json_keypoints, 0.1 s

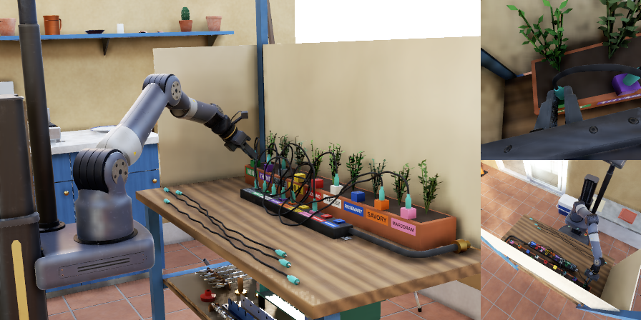R 713 405 115, 71 1 -70, 4 -100 3, 12. Base. Camera -290 -1504 505, 44 88 -19, 89 -45 -4
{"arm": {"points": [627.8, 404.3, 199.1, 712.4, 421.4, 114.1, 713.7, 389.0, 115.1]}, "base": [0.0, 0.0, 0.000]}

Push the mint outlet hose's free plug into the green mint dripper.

{"arm": {"points": [627.4, 404.2, 200.9, 712.0, 415.2, 115.8, 712.8, 394.8, 116.5]}}
